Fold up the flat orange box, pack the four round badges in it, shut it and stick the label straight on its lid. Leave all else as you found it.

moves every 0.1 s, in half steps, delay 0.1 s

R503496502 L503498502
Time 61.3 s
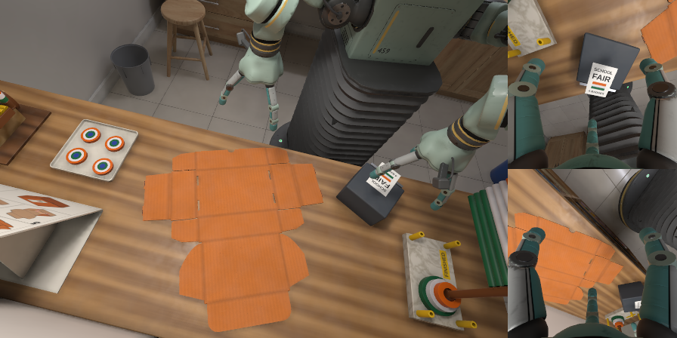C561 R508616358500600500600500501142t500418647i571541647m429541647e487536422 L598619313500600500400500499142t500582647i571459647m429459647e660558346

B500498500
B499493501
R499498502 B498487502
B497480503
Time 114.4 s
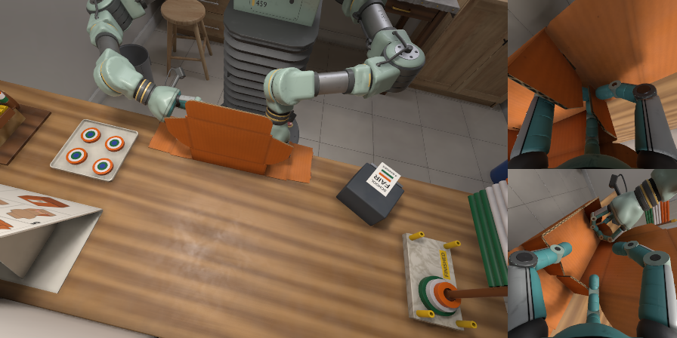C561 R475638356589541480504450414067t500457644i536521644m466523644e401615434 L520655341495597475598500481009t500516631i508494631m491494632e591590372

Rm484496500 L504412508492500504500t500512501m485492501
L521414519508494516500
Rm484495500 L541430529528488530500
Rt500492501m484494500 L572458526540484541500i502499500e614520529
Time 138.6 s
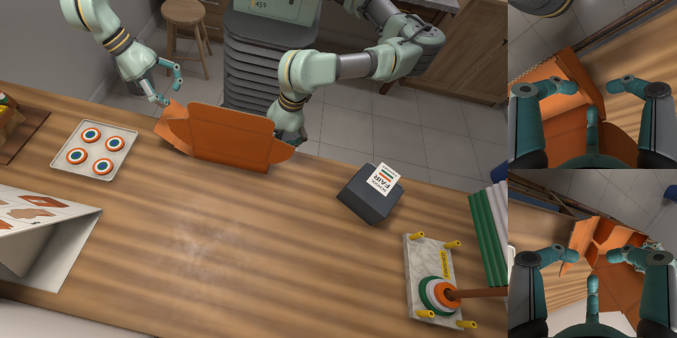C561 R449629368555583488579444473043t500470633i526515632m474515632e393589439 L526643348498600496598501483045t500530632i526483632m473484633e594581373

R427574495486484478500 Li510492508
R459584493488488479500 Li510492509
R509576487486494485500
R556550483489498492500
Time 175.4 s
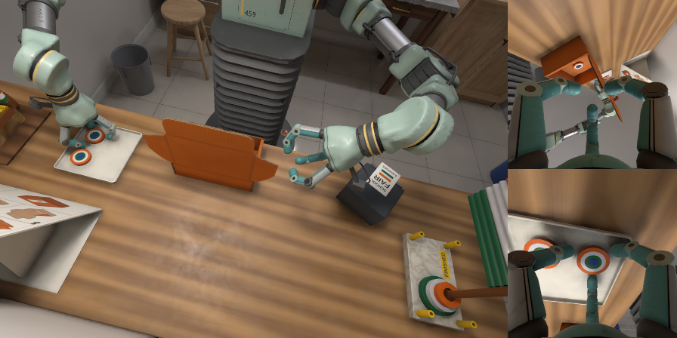C561 R396656353500600500554500584061t500462640i534519640m467519640e387582421 L527615315428569508488500401038t500527632i523487633m476487633e610594364

Rt500499501
R499510504t500501499i495497495m504498495
R499512504500500500500t500510494i489493493m511494493
Rt500511494i489494494m510494494
Rt500509495i491495497m508495497
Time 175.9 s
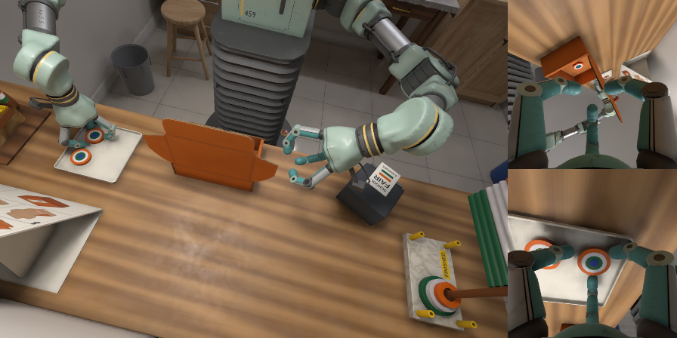C561 R396657353499600499553501585052t500465637i529517636m471517636e387582421 L527615315428569508488500401038t500527632i523487633m476487633e609594364

Rt500502501i500501500m499500500
Rt500499503i496498498m504497498
Rt500504502i491495496m509495496
Rt500506500i490494495m511494495
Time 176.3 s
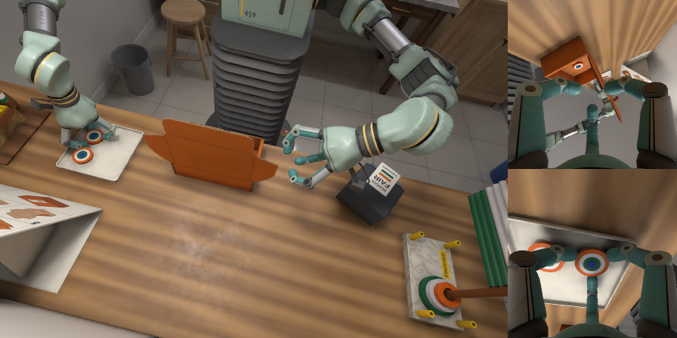C561 R396657353500600499553501585047t500468636i527515635m473515634e386582422 L527615315428569508488500401038t500527632i523487633m476487633e610594364

Rt500508498i487493492m514493492
Rt500510493i488494493m513494493
Rt500510492
R502504504
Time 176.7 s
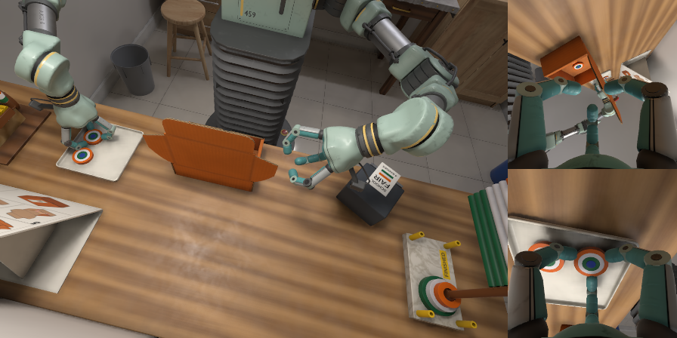C561 R396657353499600499553501585044t500468636i525513633m474514633e386582422 L527615315428569508488500401038t500527632i523487633m476487633e610594364

hold
Rt500509496
hold
hold
R502464504
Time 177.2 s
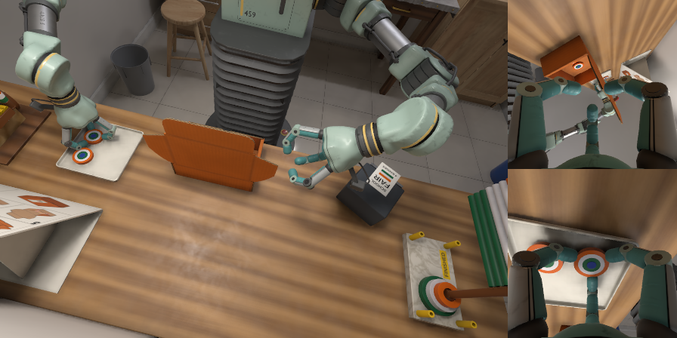C561 R396658353500600499553501585044t500468633i526514633m475515633e386582422 L526615315428569508488500401038t500527632i523487633m476487633e610594364

R507426505502506501500
R526400501500520500500
R550406501500538500500e515448489
R573432500500552500500
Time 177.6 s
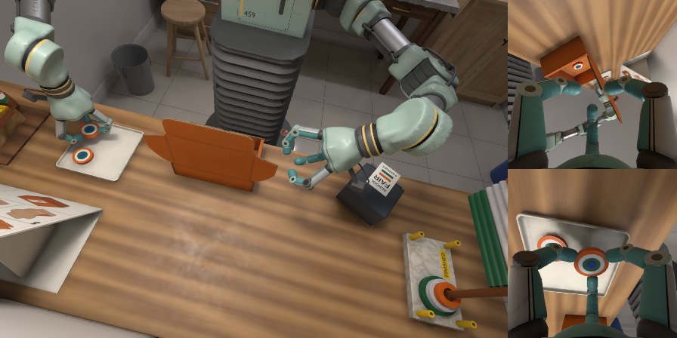C561 R398648353499600500557500582044t500468633i526514633m475515633e387577422 L526615315428569509488500401038t500527632i523487633m476487633e610594364

R584460499500562500500
R588482496500566500500
R588488496501568498500
R589490499501568498500
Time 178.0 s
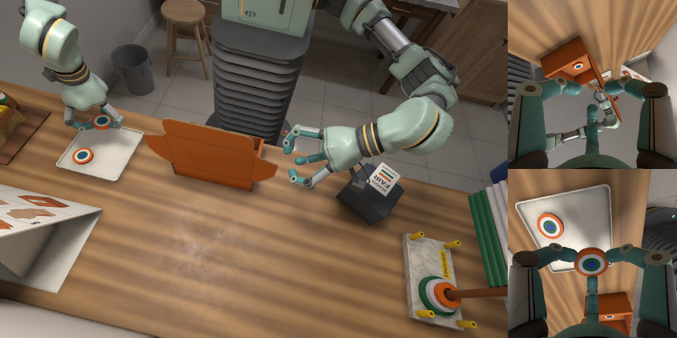C561 R412639352499600500582501557044t500468633i526514633m475515633e390572419 L527615315428569508489500401038t500527632i523487633m476487633e610594364

R590490500500568500500
R593490500500566500500
R598488496500566500500
R615490491498562499500
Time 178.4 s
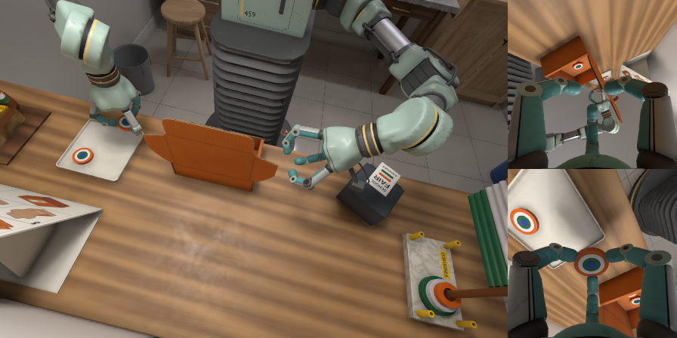C561 R428638352499600500598501517044t500468633i526514633m475515633e394572413 L526615315428569508488500401038t500527632i523487633m476487633e610594364

R631492485498554499500
R644492477500536500500t500508497m512492493
R648494470501520498500
R651494467
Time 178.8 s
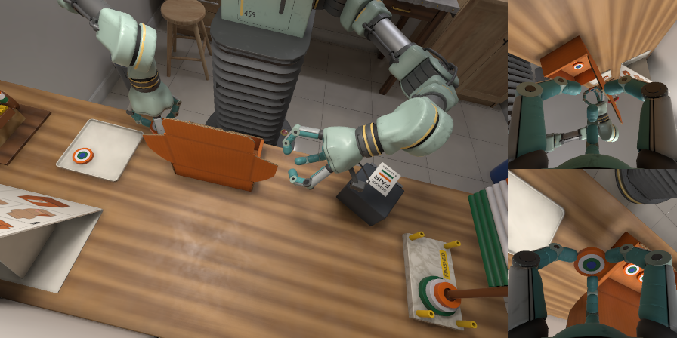C561 R451636349499600500599501484044t500468633i526514633m475514633e405573402 L527615315428569508488500401038t500527632i523487633m476487633e610594364

R650496469
R648494468
R642500469
R620522472
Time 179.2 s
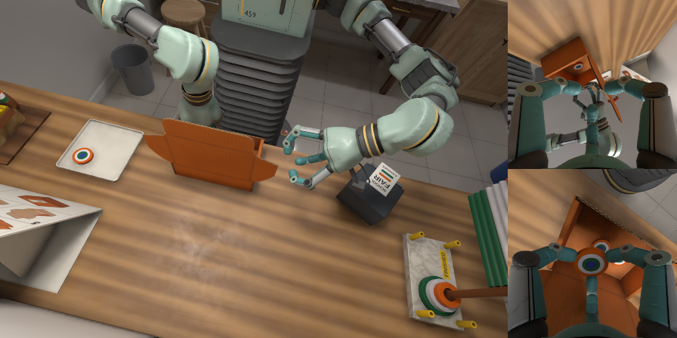C561 R479636342500600501598501480044t500468634i526514633m474514633e426573388 L527615315428569508488500401038t500527632i523487633m476487633e610594364

R588550479
R545578488
R513588495
R498570499
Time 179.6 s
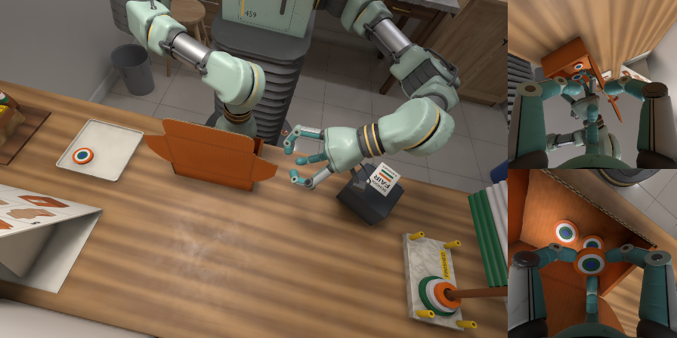C561 R497646337500600501598501480044t500468634i526514633m474514633e443582381 L527615315428569508488500401038t500527632i523487633m476487633e610594364

R497540500497500500500
R500520503
R499514504
hold
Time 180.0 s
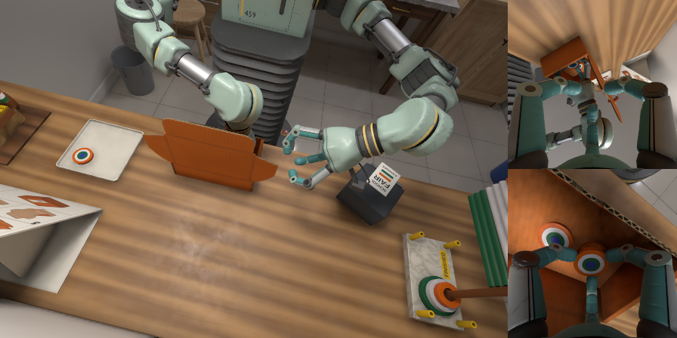C561 R497654337499600500598501480044t500468634i526514633m474514633e443586381 L527615315428569508488500401038t500527632i523487633m476487633e610594364

R496502502
hold
hold
hold
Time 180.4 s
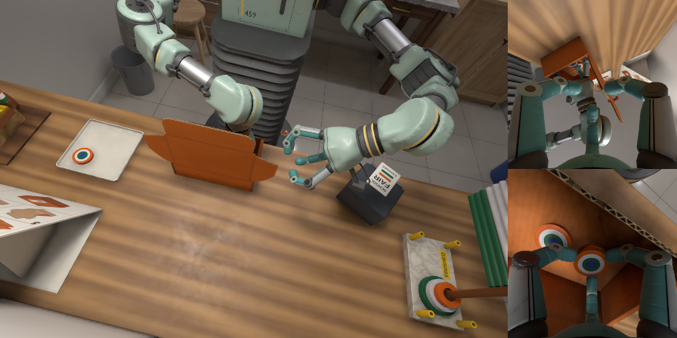C561 R497655337499600500598501480044t500468634i526514633m474514633e443586381 L527615315428569508488500401038t500527632i523487633m476487633e610594364

R500496503t500504499i494497498m507497497
R500492503t500499500i499500500m501500500
R499490502t500499502i501501500m499501500
R498488503t500498503i502501500m498501500
R498488503t500496506i503502501m497501501
R499480504t500493507i507504507m493504507
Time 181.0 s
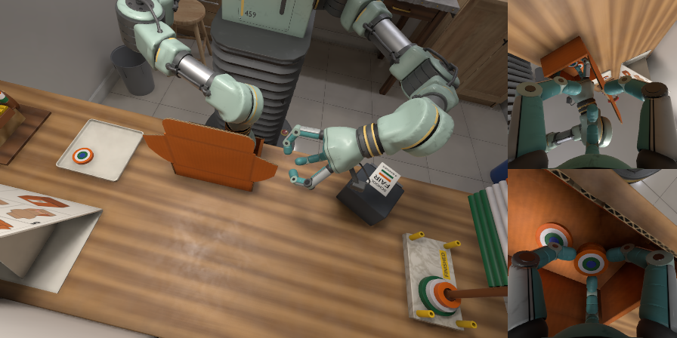C561 R497654337499600500598501480048t500466636i527515633m473515633e443586381 L527615315428569508488500401038t500527632i523487633m476487633e610594364

R499446504t500497504i506504507m494504507
R494408505t500498501
R469394512t500501498i500501501m500501501
R436410521501500498500t500500499
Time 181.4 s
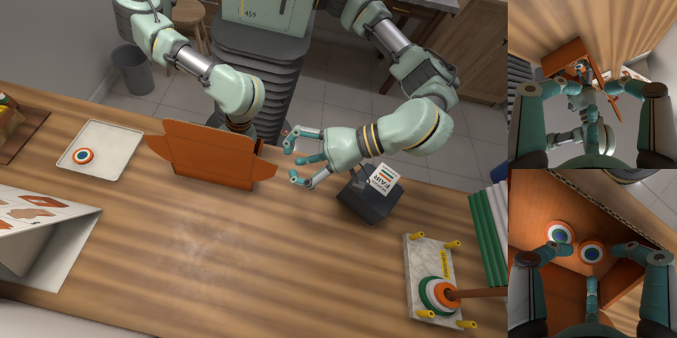C561 R497646337499600500598501480062t500461642i534519640m466519640e442580381 L527615315428569509488500401038t500527632i523487633m476487633e610594364

R396446529t500502498
R366476533t500501499
R351494537t500501500
R349500540t500499501
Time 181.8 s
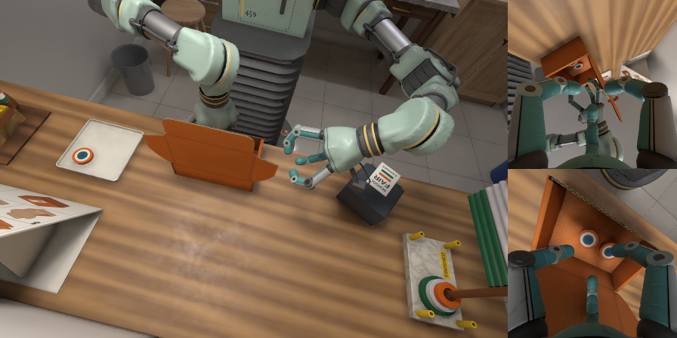C561 R481634341500600500598500480060t500462640i534519640m466519640e428572388 L527615315428569508488500401038t500527632i523487633m476487633e610594364

R350500538
R351500534
R348506520500498500500
R350512504500494500500
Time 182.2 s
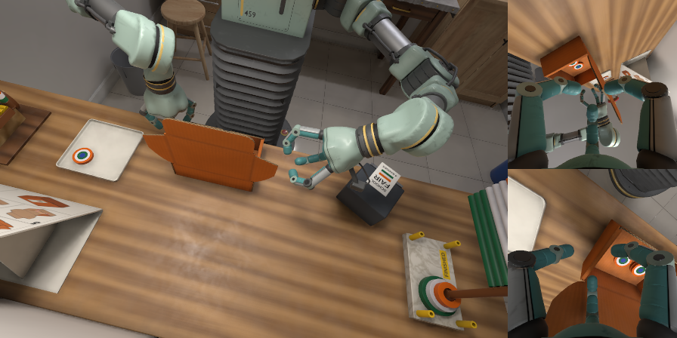C561 R450635348500600500598500480061t500461641i534519640m467519640e402572404 L527615315428569508488500401038t500527632i523487633m476487633e610594364

R352518484500490500500
R354522468500488503500
R355524459500488503500
R356524457499486502500
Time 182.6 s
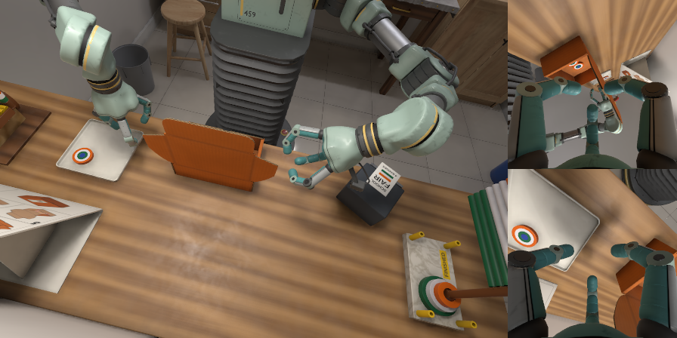C561 R426638346501600500599499485061t500461641i534519640m467519640e396574410 L526615315428569508489500401038t500527632i523487633m476487633e610594364

R356524457499486502500
R365522458499486502500
R409516472
R459506488
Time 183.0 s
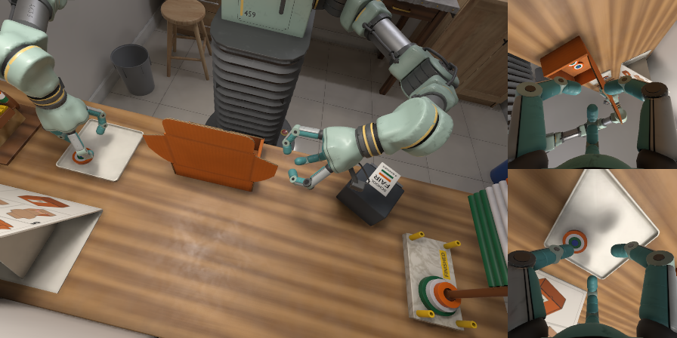C561 R396643337501600501600499494061t500461641i533519640m467519640e398579407 L526615315428569508488500401038t500527632i523487633m476487633e610594364

hold
hold
hold
hold
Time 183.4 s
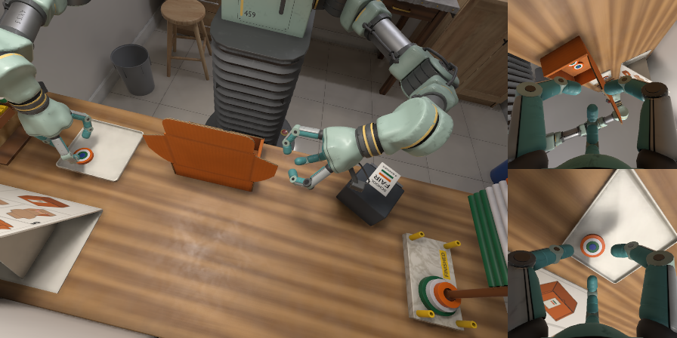C561 R394644336500600500600500495061t500461641i533519640m467519640e398579407 L527615315428569508488500401038t500527632i523487633m476487633e610594364

R504498501
R507498500
hold
hold
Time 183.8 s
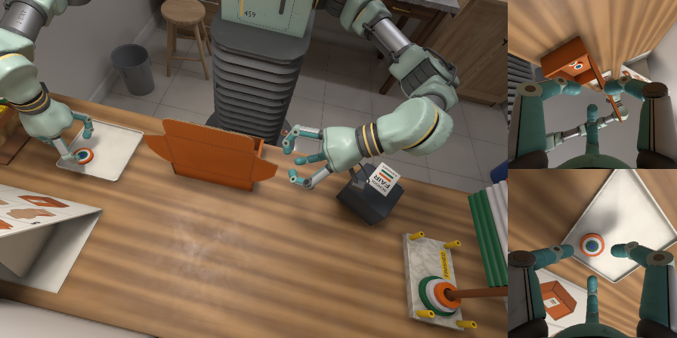C561 R394644336500600500600500495061t500461641i533519640m467519640e399579407 L526615315428569508488500401038t500527632i523487633m476487633e610594364

hold
R499508504500482500500
R499520504498464499500
R497530505498450499500
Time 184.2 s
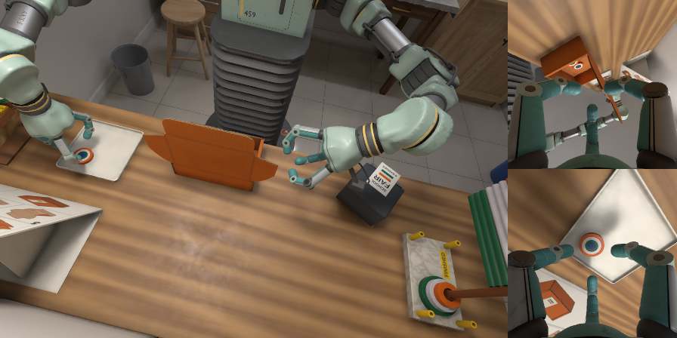C561 R394645336500600500600500501061t500461641i533519640m467519640e399579406 L527615315428569508488500401038t500527632i523487633m476487633e610594364

R498532506498450499500
R499540504500462500500
R499546504500476500500
R500542503
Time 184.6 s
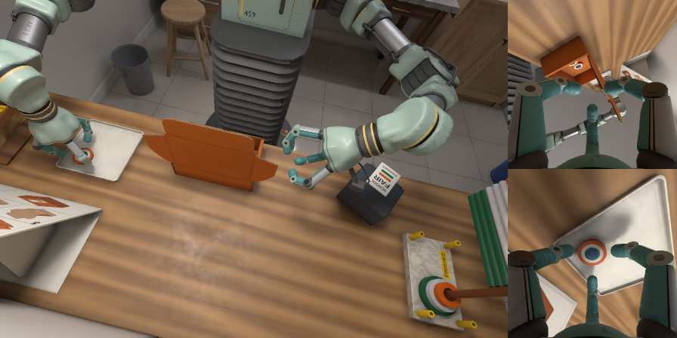C561 R394652336501600500596499529061t500461641i533519640m467519640e398582407 L526615315428569508488500401038t500527632i523487633m476487633e610594364

R500532503
hold
hold
R502510504i500500501
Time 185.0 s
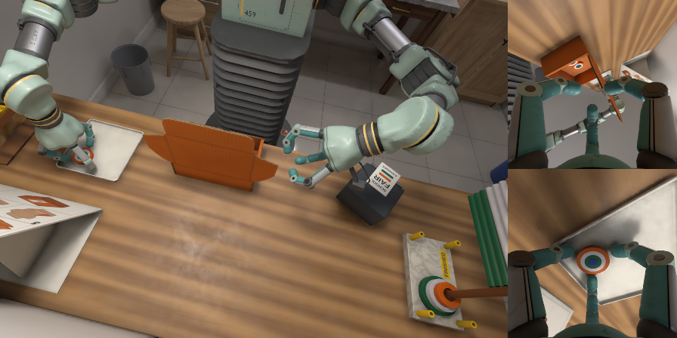C561 R394656336500600499595500532060t500462640i533519640m467519640e398586406 L527615315428569508488500401038t500527632i523487633m476487633e610594364

hold
hold
Rt500502499i496498495m504498495
R502512504t500511494i489494493m511494493
Rt500512493
